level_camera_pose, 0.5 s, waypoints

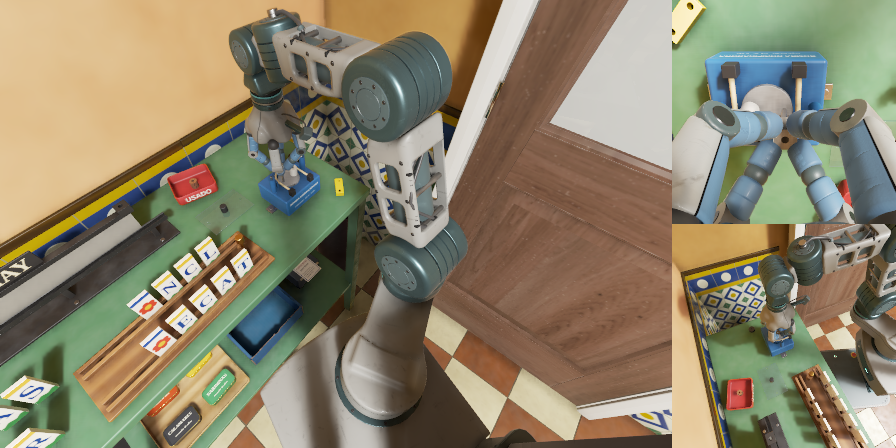R -129 517 545, 0 100 0, -100 0 -9, 14, tips 0 -15 157, 16 0 157, 0 18 158, -16 0 157. Base. Camera 635, 0 81 59, 100 0 0
R468629386500600500400500491014t500500500i500500500m500500500r500500500 B500500500

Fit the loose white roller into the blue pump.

R468632386500600500400500491000t500510495i484501491m499480489r517501491
